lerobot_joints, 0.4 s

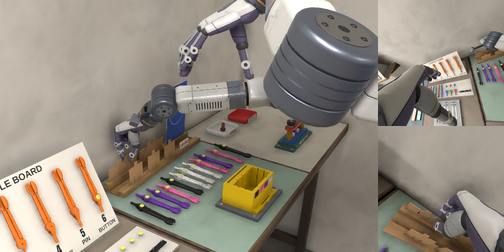R joints 63 13 -50 31 23 -49 42, 802 -270 77, 6 -2 -100, 94 -34 7, 4, tips 15 33 124, 16 60 125, 6 44 74, -10 40 66, -22 39 60. L joints 102 23 -74 106 69 -101 78, 523 20 432, 0 0 -100, -100 0 0, 96, tips 15 12 123, 21 -106 124, 4 -106 125, -13 -107 122, -28 -104 102. Torso joints 760. Base. Camera 444 787 643, 15 -91 -39, -98 -18 4
{"right_j1.pos": 62.8, "right_j2.pos": 13.3, "right_j3.pos": -50.0, "right_j4.pos": 30.9, "right_j5.pos": 22.9, "right_j6.pos": -49.0, "right_j7.pos": 41.9, "right_grip.pos": 4, "right_thumb_x.pos": 15.2, "right_thumb_y.pos": 33.1, "right_thumb_z.pos": 124.4, "right_index_x.pos": 15.6, "right_index_y.pos": 60.2, "right_index_z.pos": 125.2, "right_middle_x.pos": 6.1, "right_middle_y.pos": 43.5, "right_middle_z.pos": 74.4, "right_ring_x.pos": -10.0, "right_ring_y.pos": 40.2, "right_ring_z.pos": 66.1, "right_little_x.pos": -21.6, "right_little_y.pos": 38.8, "right_little_z.pos": 59.8, "left_j1.pos": 102.2, "left_j2.pos": 22.8, "left_j3.pos": -74.3, "left_j4.pos": 105.7, "left_j5.pos": 69.3, "left_j6.pos": -101.0, "left_j7.pos": 77.8, "left_grip.pos": 100, "left_thumb_x.pos": 15.0, "left_thumb_y.pos": 12.0, "left_thumb_z.pos": 123.1, "left_index_x.pos": 21.1, "left_index_y.pos": -105.6, "left_index_z.pos": 124.2, "left_middle_x.pos": 4.0, "left_middle_y.pos": -106.2, "left_middle_z.pos": 125.3, "left_ring_x.pos": -12.6, "left_ring_y.pos": -106.9, "left_ring_z.pos": 121.5, "left_little_x.pos": -28.2, "left_little_y.pos": -104.3, "left_little_z.pos": 102.2, "t1.pos": 759.7, "forward.pos": 0.0, "left.pos": 0.0, "turn_left.pos": 0.0}

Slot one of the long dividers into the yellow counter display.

{"right_j1.pos": 62.9, "right_j2.pos": 13.1, "right_j3.pos": -50.0, "right_j4.pos": 30.6, "right_j5.pos": 22.8, "right_j6.pos": -48.8, "right_j7.pos": 41.9, "right_grip.pos": 0, "right_thumb_x.pos": 15.2, "right_thumb_y.pos": 38.1, "right_thumb_z.pos": 124.4, "right_index_x.pos": 16.6, "right_index_y.pos": 56.2, "right_index_z.pos": 125.2, "right_middle_x.pos": 6.0, "right_middle_y.pos": 43.3, "right_middle_z.pos": 74.9, "right_ring_x.pos": -10.1, "right_ring_y.pos": 40.3, "right_ring_z.pos": 66.2, "right_little_x.pos": -21.3, "right_little_y.pos": 38.7, "right_little_z.pos": 60.1, "left_j1.pos": 102.2, "left_j2.pos": 22.8, "left_j3.pos": -74.3, "left_j4.pos": 105.6, "left_j5.pos": 69.3, "left_j6.pos": -101.0, "left_j7.pos": 77.8, "left_grip.pos": 100, "left_thumb_x.pos": 15.0, "left_thumb_y.pos": 11.9, "left_thumb_z.pos": 123.1, "left_index_x.pos": 21.1, "left_index_y.pos": -105.6, "left_index_z.pos": 124.2, "left_middle_x.pos": 4.0, "left_middle_y.pos": -106.2, "left_middle_z.pos": 125.3, "left_ring_x.pos": -12.6, "left_ring_y.pos": -106.9, "left_ring_z.pos": 121.5, "left_little_x.pos": -28.2, "left_little_y.pos": -104.3, "left_little_z.pos": 102.2, "t1.pos": 759.7, "forward.pos": 0.1, "left.pos": 0.2, "turn_left.pos": 0.0}
